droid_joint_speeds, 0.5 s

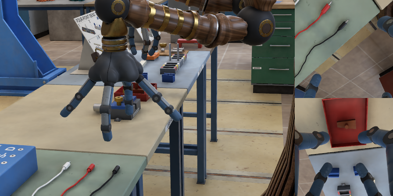R joints 41 7 -45 105 5 -109 59, 565 -234 968, 0 0 -100, 59 -81 0, 80, tips 0 -50 179, 50 0 179, 0 50 179, -49 0 179. L joints -73 2 111 108 -2 -108 51, 441 499 949, 0 0 -100, -2 -100 0, 162, tips 0 91 179, 144 0 160, 0 -91 179, -146 0 158. Torso joints 618. Base. Camera 107 1605 1352, 22 -93 -29, -98 -22 -4

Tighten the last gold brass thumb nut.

done
